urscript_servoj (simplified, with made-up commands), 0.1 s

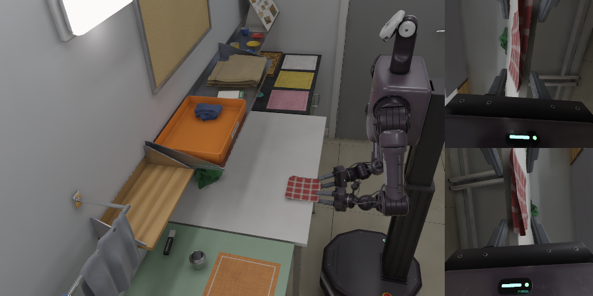R joints 1 23 -97 74 72 6 -51, 301 -4 7, 90 41 -14, 16 0 99, 42. L joints -10 26 -84 77 78 7 -51, 299 98 6, 98 -14 -16, -16 0 -99, 42. Torso joints 830. Base. Camera 258 1483 1324, 27 -76 -59, -96 -28 -8
right: servoj([0.0162, 0.4006, -1.6887, 1.2998, 1.2537, 0.1009, -0.8817])
right: rq_move(158)
left: servoj([-0.1689, 0.4561, -1.4586, 1.3425, 1.3546, 0.1231, -0.8968])
left: rq_move(157)
set_torso([0.830])
set_base([0.000, 0.000, 0.0000])

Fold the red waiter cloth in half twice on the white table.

right: servoj([-0.0034, 0.4020, -1.6477, 1.3038, 1.2241, 0.1239, -0.8946])
right: rq_move(218)
left: servoj([-0.1912, 0.4527, -1.4137, 1.3467, 1.3235, 0.1492, -0.9075])
left: rq_move(218)
